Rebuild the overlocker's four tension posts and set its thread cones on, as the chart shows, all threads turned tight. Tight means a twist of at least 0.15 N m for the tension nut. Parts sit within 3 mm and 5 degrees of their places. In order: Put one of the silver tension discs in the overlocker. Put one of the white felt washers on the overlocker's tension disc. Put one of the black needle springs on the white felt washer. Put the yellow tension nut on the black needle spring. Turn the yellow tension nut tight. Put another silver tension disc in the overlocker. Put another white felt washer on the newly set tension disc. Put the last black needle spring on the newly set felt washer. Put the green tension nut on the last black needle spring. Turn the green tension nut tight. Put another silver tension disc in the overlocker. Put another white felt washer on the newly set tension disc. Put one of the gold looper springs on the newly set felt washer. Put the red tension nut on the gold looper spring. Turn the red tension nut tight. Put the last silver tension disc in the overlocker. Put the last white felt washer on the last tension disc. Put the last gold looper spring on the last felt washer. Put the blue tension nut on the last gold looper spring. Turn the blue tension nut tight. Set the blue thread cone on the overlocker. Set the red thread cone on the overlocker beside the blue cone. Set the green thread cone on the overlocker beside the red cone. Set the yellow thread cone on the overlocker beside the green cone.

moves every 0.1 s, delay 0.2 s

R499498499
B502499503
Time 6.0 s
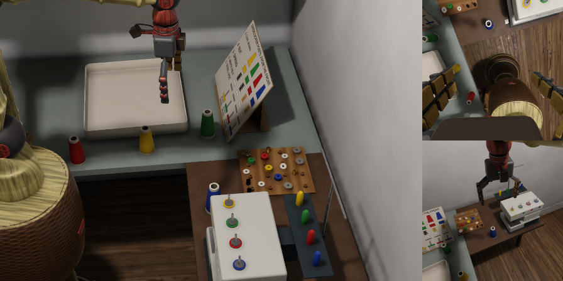C542 R475744575501600499490500401132e372663557

B507496512
B515492525
B523488539
B530484550
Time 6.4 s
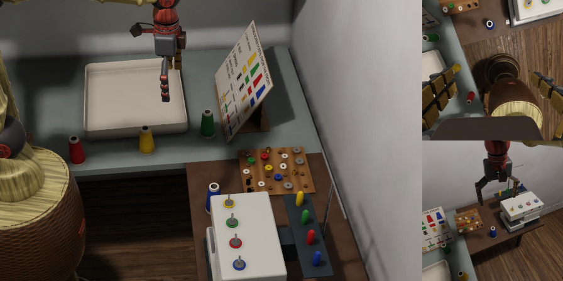C542 R476744577501600499492499400132e373663556

B536482559
R498499499 B541480566
B544479572
B546477575
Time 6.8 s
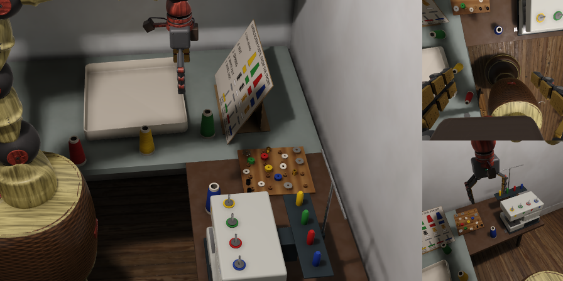C542 R484744587501600500506500400132e384663553

B546477575
B545478573
B542480568
B537482561
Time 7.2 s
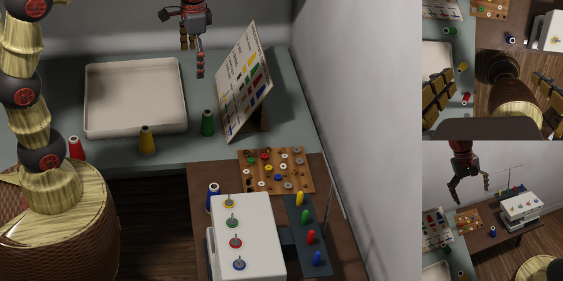C542 R492744604501600500527499404132e401663549

B531485551
B525488541
B517491528
R499498498 B509495515
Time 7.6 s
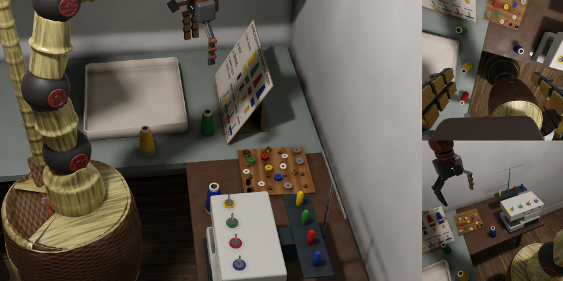C542 R496744618501600500543499409132e416663549

hold
hold
hold
hold
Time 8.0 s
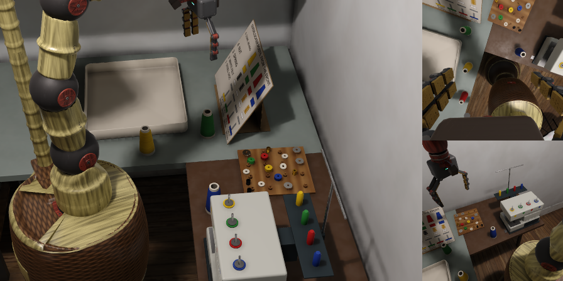C542 R496744622501600500546499411132e420663549

hold
hold
hold
hold
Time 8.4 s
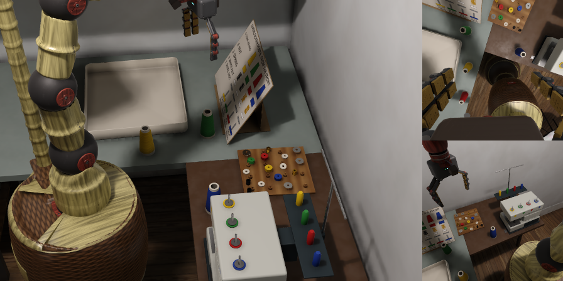C542 R497744622501600500546500411132e420663550

R509513497500502500500
R520528496500505500500
R529542496500507501500
R532545496500507500500
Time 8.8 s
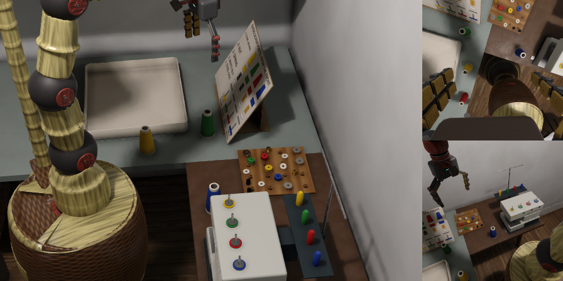C542 R499748621501600500544499410132e421663550

R533547495500507499500
R532547494500507499500
R532546494501508499500
R532547495501508499500
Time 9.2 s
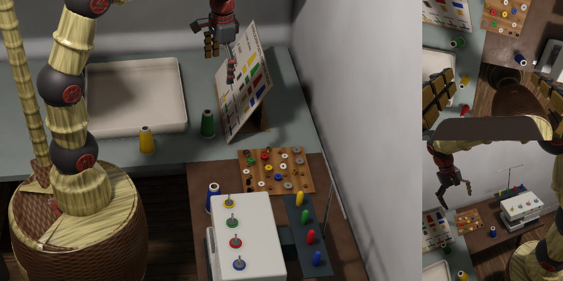C542 R512767621500600499535499406132e432666558

R533547495500508499500
R532548495500507499500
R533547495500507499500
R532547495501507499500
